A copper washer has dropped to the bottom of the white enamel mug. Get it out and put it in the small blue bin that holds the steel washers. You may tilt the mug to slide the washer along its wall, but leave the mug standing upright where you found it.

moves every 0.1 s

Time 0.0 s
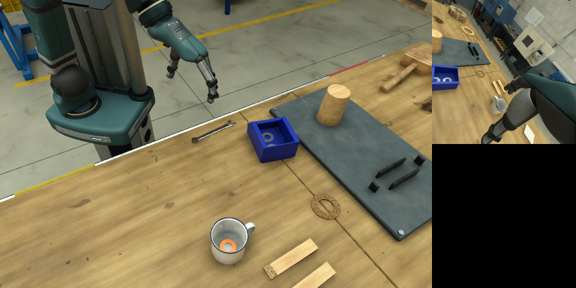C549 R487599376501600501580500440096t515488623i521606624m504606625e391566442

hold
R500503497501502498500
R500507493501506496500
R499510489502509494500
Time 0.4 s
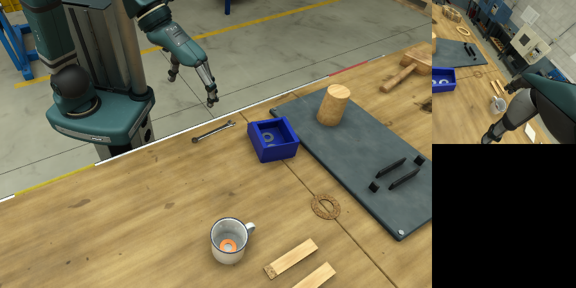C549 R487601374505600502576498435096t515488623i521606624m504606625e391566442

R499512487502511492500
R499513485503512491500
R499514484503513490500
R499516482503514489500
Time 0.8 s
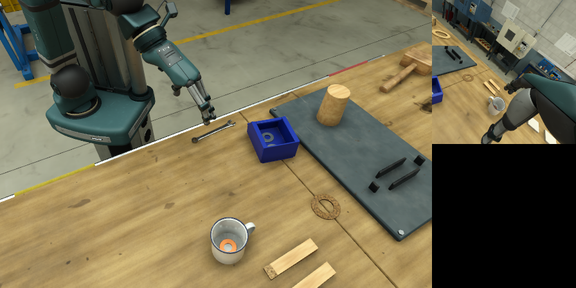C549 R487607368519598504561491422096t515488623i521606624m504606625e389565443

R498517482503514489500
R498517482503513489500
R498517482503513488500
R499518482503513488500
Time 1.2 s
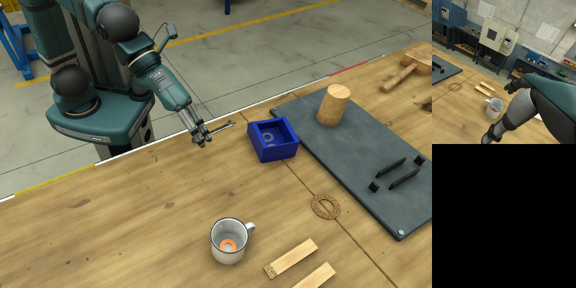C549 R488614360537593503542486410096t515488623i521606624m504606625e388565443

R498518482504513488500
R498520481504512488500
R498521481503512487500
R499522481503512487500
